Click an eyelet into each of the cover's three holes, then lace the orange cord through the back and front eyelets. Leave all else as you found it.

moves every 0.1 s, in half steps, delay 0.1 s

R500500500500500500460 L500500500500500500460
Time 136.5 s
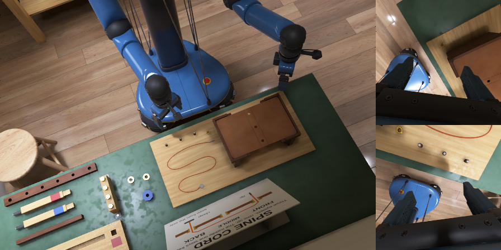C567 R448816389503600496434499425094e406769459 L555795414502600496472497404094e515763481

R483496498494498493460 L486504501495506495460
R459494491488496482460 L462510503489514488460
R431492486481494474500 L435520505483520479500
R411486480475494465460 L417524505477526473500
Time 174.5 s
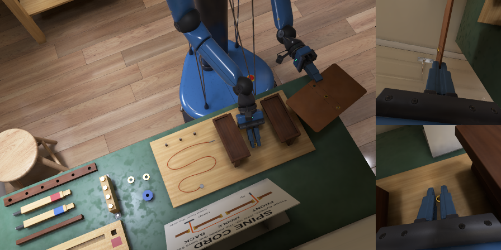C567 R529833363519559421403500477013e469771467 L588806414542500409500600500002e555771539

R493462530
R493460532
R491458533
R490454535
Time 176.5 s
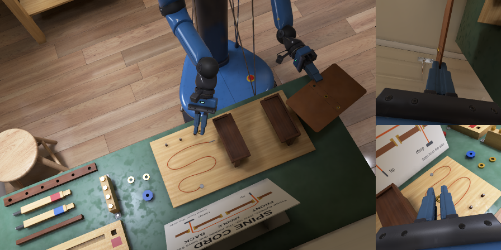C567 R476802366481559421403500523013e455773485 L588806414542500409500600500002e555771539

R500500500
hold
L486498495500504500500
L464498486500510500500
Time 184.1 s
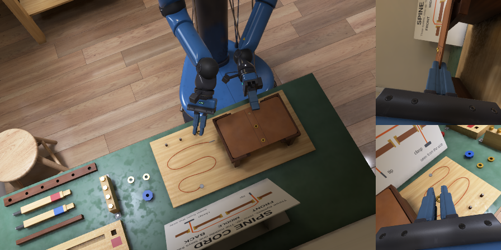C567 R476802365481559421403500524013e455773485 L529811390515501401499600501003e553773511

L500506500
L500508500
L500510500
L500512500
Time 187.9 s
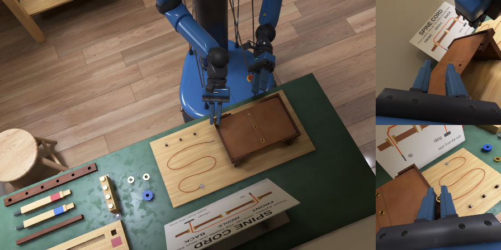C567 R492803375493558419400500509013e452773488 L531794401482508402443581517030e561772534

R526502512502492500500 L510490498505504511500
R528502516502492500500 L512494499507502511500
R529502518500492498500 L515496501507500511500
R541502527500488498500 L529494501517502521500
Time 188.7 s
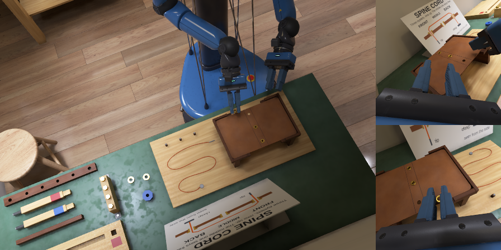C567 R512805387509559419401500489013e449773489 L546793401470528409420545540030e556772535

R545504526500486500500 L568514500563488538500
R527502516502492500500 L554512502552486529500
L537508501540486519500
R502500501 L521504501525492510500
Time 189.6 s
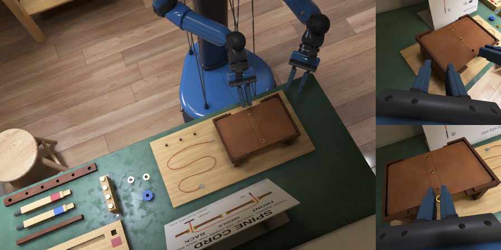C567 R521805392516559421402500481013e448773487 L561796401466560427409498541030e557773519

R508506475
R511510469
R511510471
R508510482
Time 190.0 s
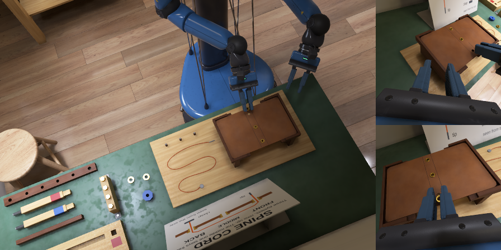C567 R522807388515559421402500481013e452773485 L561796401466560427409498541030e557773519

R502508493
R500508500 L498498500
R499506502
R500504502
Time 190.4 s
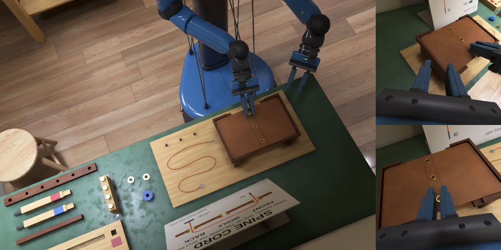C567 R523809385515559421402500481013e453773484 L561796401466560427409498541030e557773519

R500504500
R500502500
R500502500500498500500
hold
R500502500500500500510
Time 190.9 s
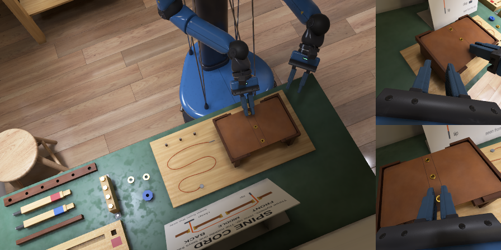C567 R523809385516559421402500480013e453773484 L561796401466560427409498541030e557773519

R500502500500500500509
R500500500
hold
hold
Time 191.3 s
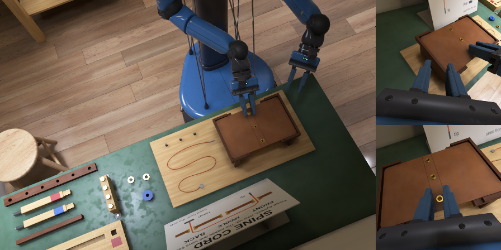C567 R523809385516558420402500480022e453773484 L561796401466560427409498541030e557773519

R500494500
R499484502
R499482502
hold
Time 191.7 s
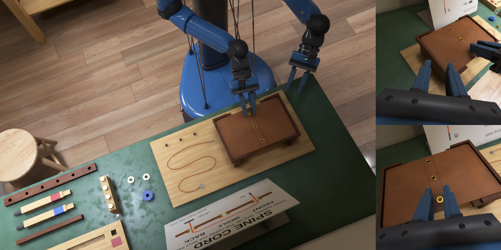C567 R523807386516559421402500480022e453773484 L561796401466560427409498541030e557773519

hold
R500500500500500500478
hold
hold
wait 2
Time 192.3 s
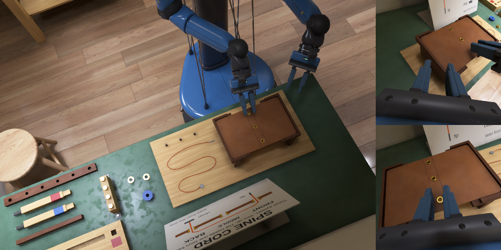C567 R523807386516559421402500480014e453773484 L561796401466560427409498541030e557773519

hold
hold
R500502500
R500504500
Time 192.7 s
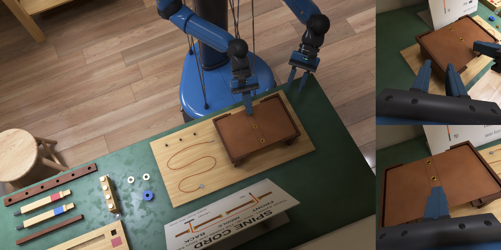C567 R523807386516559421402500480000e453773484 L561796401466560427409498541030e557773519

R500506500500502500500
R500508500
R500510500
R500510500
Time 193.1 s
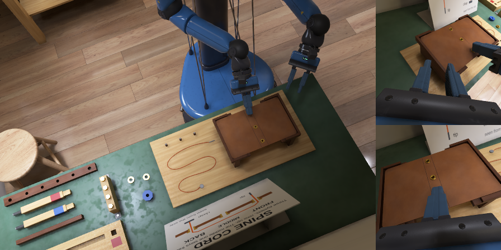C567 R523808386515559421402500481000e453773484 L561796401466560427409498541030e557773519

R500512502
R500518502
R499524502
R498530500
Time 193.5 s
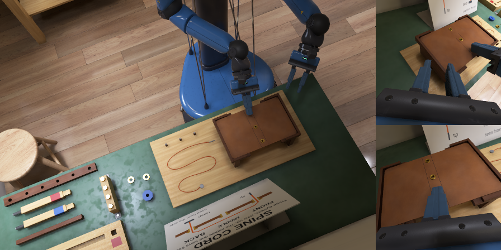C567 R523809386516557419402500481000e453773484 L561796401466560427409498541030e557773519

R500532500
hold
hold
R500528500509498502526 L500504492502500500490
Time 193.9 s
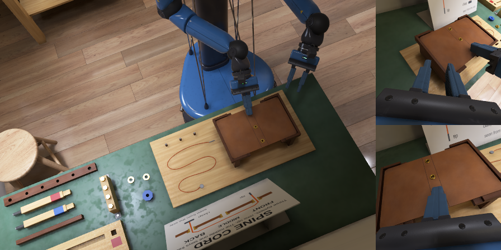C567 R523809386516556419402500481000e453773484 L561796402466560427409498541030e557773519

R498514500 L490506476500504500500
R498496500507500502500 L477508456498508500500
R494482499 L463510439498510500500
R486470493 L453512431500512500500
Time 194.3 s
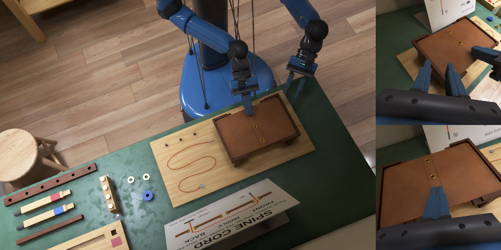C567 R523809386515558420402500481000e453773484 L558797395464559428410498544022e558773515

R460474489 L448512428498514500500
R439482484 L447512426498514500500
R430490482500504500500 L447514424498514500500
R434496481496508501500 L449514424498514500500
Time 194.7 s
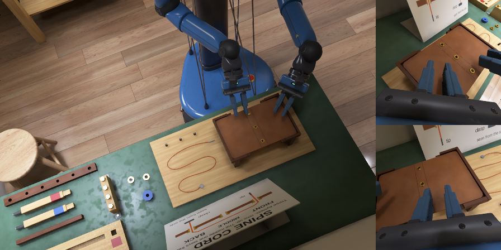C567 R513804383515559421402500481026e451773487 L546800379456559432415499553020e560771500

R447498486483512506500 L454514429498512500500
R459496491470512511500 L460512438498512499500
R463494492459498518500 L469508456
R459494493452482524500 L479504472500506500500
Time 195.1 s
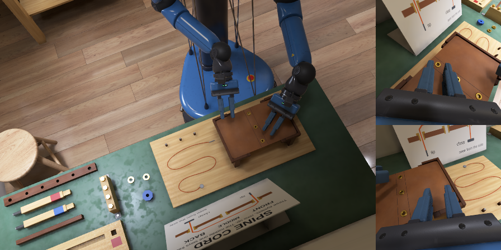C567 R502803380507546412401492488026e447772492 L536803364450558435421500561020e560765483

R458494496454470530500 L486502483
R455494494461464534500
R454494490470464536500
R461494491479468534500
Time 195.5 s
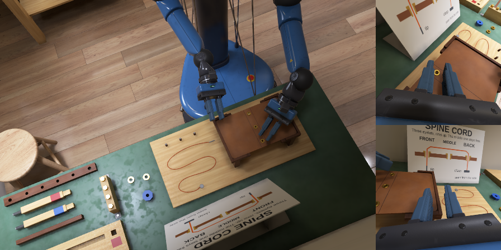C567 R492802378521520404411463473026e445770502 L534804361449558437422499562020e560763477

R467498489485470530500
R470504485485470532500
R473516482489466533500
R482530484502462534500
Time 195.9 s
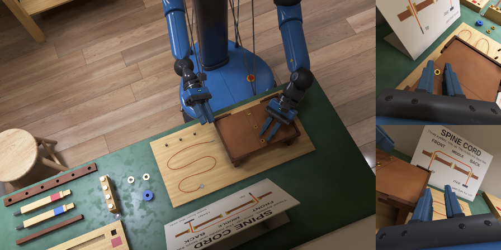C567 R485802375539516409432439460026e453770506 L534804361449558436422499562020e560763478

R488538484513460538500
R492544485522458542500
R495548487530456546500
R495548489537456551500
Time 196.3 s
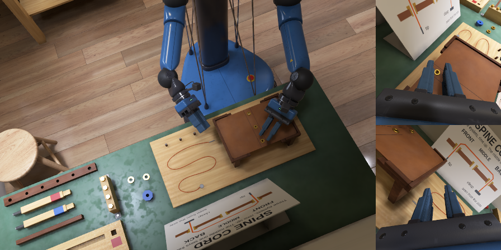C567 R482811372557540428468430436026e458772494 L534804361449558436422499562020e560763478

R494546491544460553500
R494542491548464554500
R496538491550470554500
R498534492549476552500
